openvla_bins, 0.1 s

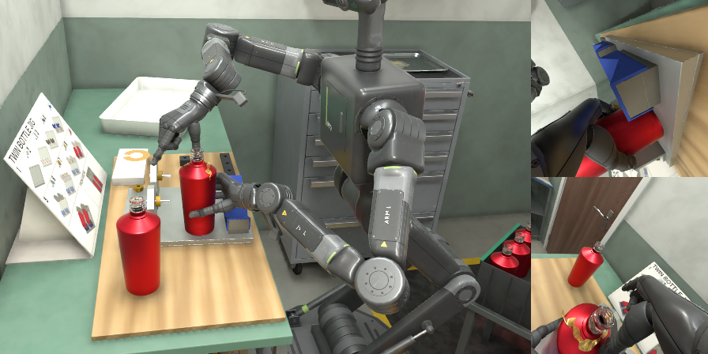R -207 -41 1234, -20 92 33, -73 9 -68, 73, tips 15 -13 123, 15 106 124, 6 44 74, -10 40 66, -21 39 60. L -169 67 1293, -96 26 5, 7 44 -90, 69, tips 16 -4 125, 21 -90 128, 5 -86 126, -13 -90 121, -28 -103 103. Base. Camera 762, 5 -89 -46

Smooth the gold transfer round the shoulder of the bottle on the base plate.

128 127 127 128 128 128 189 128 128 128 128 128 128 128 128 128 128 128 128 128 128 128 128 128 128 128 128 128 145 128 128 128 128 128 128 128 128 128 128 128 128 128 128 128 128 128 128
